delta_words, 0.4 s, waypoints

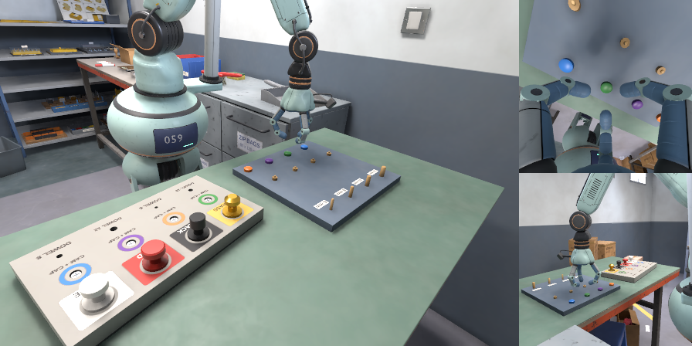R 115 313 798, 0 100 -1, -69 -1 -73, 44, tips 0 -30 133, 26 15 133, -26 15 133. Base. Camera 383, 2 47 88, 100 -4 0

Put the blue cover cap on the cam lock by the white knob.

R right 41 down 31 away 52 tipaway 0t500500500i500500500m500500500
